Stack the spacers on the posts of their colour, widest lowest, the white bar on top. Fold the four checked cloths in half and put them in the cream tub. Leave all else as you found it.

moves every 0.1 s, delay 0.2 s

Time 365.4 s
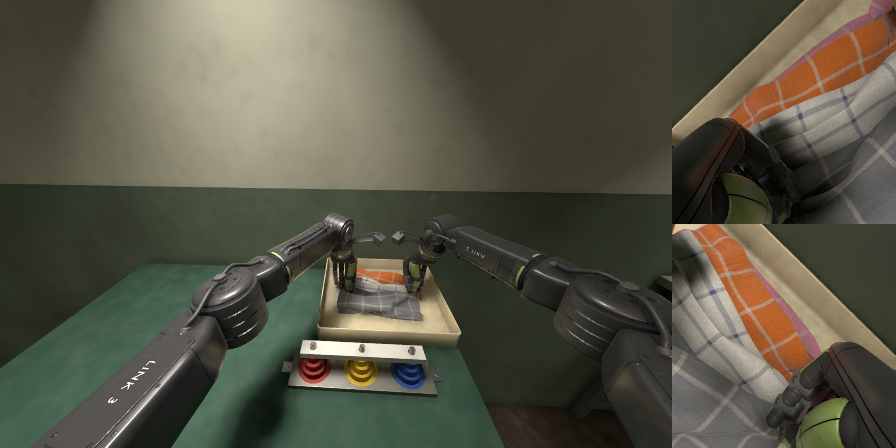C526 R561612382496595468490532594010t513535624i521558625m504563625r487560622l473568610e592555303 L513612384500595467480468407007t514463623i521443625m504438625r487441621l472438609e463560315

R499500502505500499500t500498500i500504500m500503500l500502500 L498501502505500499500t500502500i499495500m500497500r500494500l500494500
R499499502505500499500t499497500i500507500m500506500r501506500l500505500 L498500502506500499500t499505500i499490500m500492500r500489500l500489500
R500498502506500500500r500505500l500504500 L498499502506500500500t499501500i500495500m500497500r500495500l500495500
R500498501506500500500t500495500i500507500m500506500r500506500l500506500 L499498502505500499500t500507500i500491500m500492500r500491500l500491500
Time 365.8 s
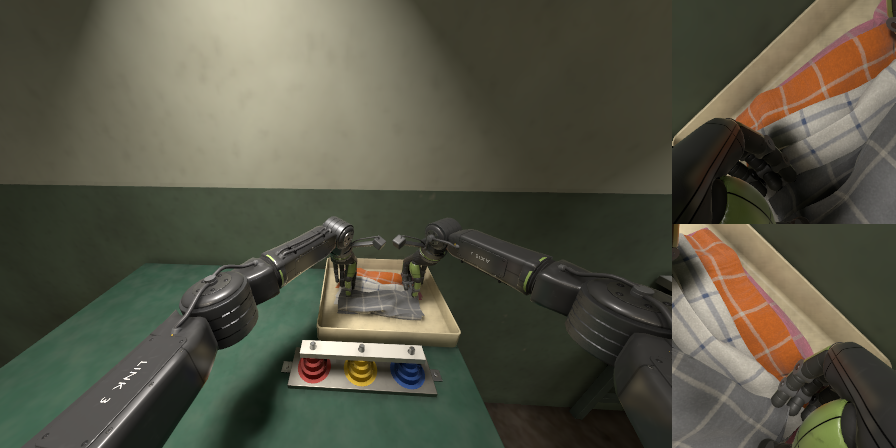C526 R561613383497597475491525596029t515524625i521568626m504569625r488569621l473571609e594555302 L513613386501597475480476405032t515477625i521431626m504430625r488430622l472428609e458561316

R500499501505500500500i500504500 L499498502505500499500t500503500i500496500m500496500r500497500l500497500
R499498502505500500500t500494500i500506500m500506500r500506500l500506500 L499499502505500500500t500508500i500492500m500492500r500492500l500493500
R499499502505500500500i500503500m500504500r500504500l500504500 L499499502505500500500t500504500i500497500m500496500r500497500l500497500
R500498502506500500500i500503500m500503500r500503500l500504500 L499499502505500499500t500506500i500495500m500495500r500495500l500495500
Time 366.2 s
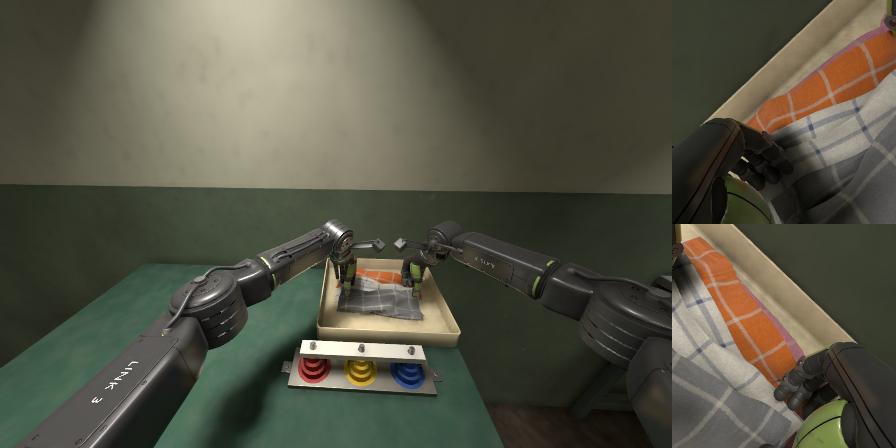C526 R561613385497598483491517598041t515519625i521575626m504575625r488576621l473577609e597555301 L513613388501599483479483404045t515483625i521423626m504423625r487422622l472420610e455562316

R500498501505500499500 L498498502505500499500
R499495501504500499500m500501500r500501500l500501500e501496499 L499495501504500500500
R499491501e499493500 L499492501503500500500
R500488502502500500500 L499488501502500500500
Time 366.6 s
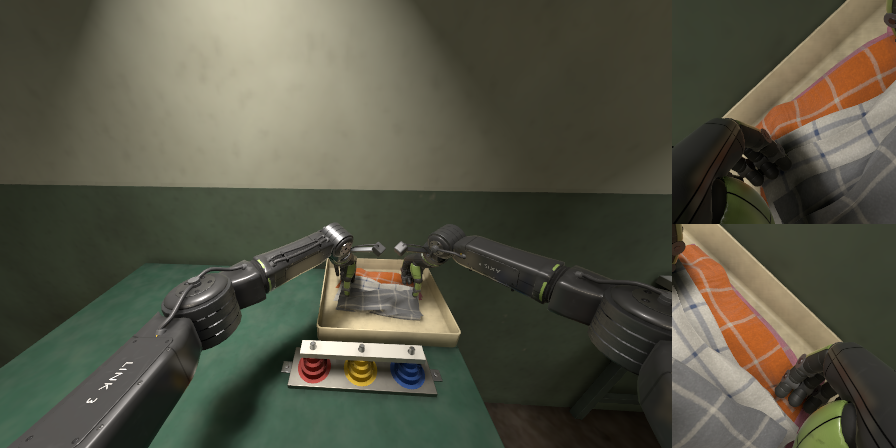C526 R561612386498599490491510599047t515516625i521578626m504578625r488578621l472581609e599554299 L513612390501599490479490403055t515489625i521418626m504418625r487418622l472415610e452562316

R500485502502500500500 L499485502502500500500e500491499
R500483501503500500500 L499482501503500499500
R499482500503500500500 L499482500503500499500
R499481499503500500500 L499482499503500500500
